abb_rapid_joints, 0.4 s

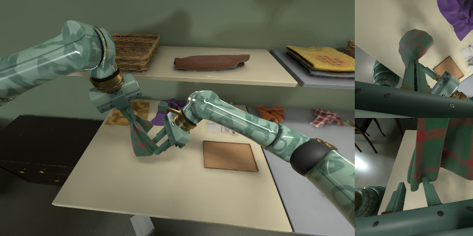R joints 66 15 -70 94 114 -80 -20, 388 102 1004, -27 66 -71, 93 37 0, 35. L joints 90 49 -72 120 132 -118 -34, 419 179 1104, 9 -12 -99, 57 -81 15, 2. Torso joints 369. Base. Head 6 46. Camera 136 8 1407, 69 7 -72, 10 -100 0
T_ROB_R: MoveAbsJ [65.8,15.0,-70.3,94.5,114.3,-80.1,-20.4], vmax, fine, tool0;
T_ROB_R: g_MoveTo 35.3;
T_ROB_L: MoveAbsJ [90.3,48.6,-71.6,119.5,131.7,-118.4,-34.3], vmax, fine, tool0;
T_ROB_L: g_MoveTo 2.3;
Set_torso [369.1];
Set_base [0.0,0.0,0.0];
Set_head [5.6,45.8];

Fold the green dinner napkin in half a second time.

T_ROB_R: MoveAbsJ [65.8,15.0,-70.3,94.6,114.4,-80.1,-20.3], vmax, fine, tool0;
T_ROB_R: g_MoveTo 21.8;
T_ROB_L: MoveAbsJ [90.2,48.6,-71.6,119.5,131.7,-118.4,-34.3], vmax, fine, tool0;
T_ROB_L: g_MoveTo 0.0;
